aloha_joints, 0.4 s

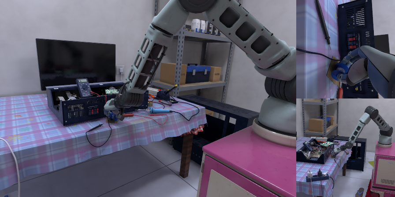R joints -62 52 -20 108 -122 33 122, 826 346 34, 48 -41 -77, 78 61 16, 23, tips 12 21 104, 20 57 105, 5 57 105, -9 36 47, -18 35 43. Camera 72 708 347, 77 -58 -26, -59 -80 5
[-1.078, 0.900, -0.346, 1.879, -2.126, 0.570, 2.130, 0.28, 0.012, 0.021, 0.104, 0.020, 0.057, 0.105, 0.005, 0.057, 0.105, -0.009, 0.036, 0.047, -0.018, 0.035, 0.043]

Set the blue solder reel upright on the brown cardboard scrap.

[-1.078, 0.900, -0.346, 1.879, -2.127, 0.570, 2.131, 0.41, 0.012, 0.016, 0.104, 0.020, 0.063, 0.105, 0.005, 0.063, 0.105, -0.009, 0.035, 0.048, -0.018, 0.034, 0.043]
